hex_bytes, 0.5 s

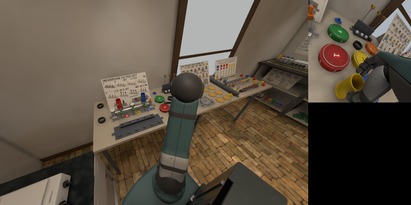R 173 626 639, 0 100 0, 23 0 97, 50, tips 15 16 124, 23 80 125, 6 80 125. Base. Head -38 41. Camera 709, 0 65 76, 100 0 0

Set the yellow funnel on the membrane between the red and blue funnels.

80180791680080080080D8037F88008007E28007FF7E17FA800800800800800
